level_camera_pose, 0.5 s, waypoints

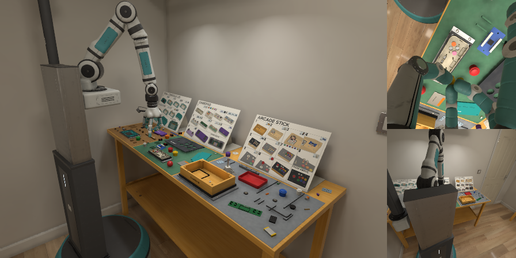R -239 455 1337, 1 100 0, 96 0 28, 7, tips 0 -11 133, 102 -33 138, 7 9 133, -7 10 133, -102 -33 138. Base. Camera 1465, 0 31 95, 100 -1 0
R440614584501600500596500528007t500500500i500500500m500500500r500500500l500500500 B500500500

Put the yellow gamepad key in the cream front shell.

R440635584501600500596500528000t500503498m498498498r503498497
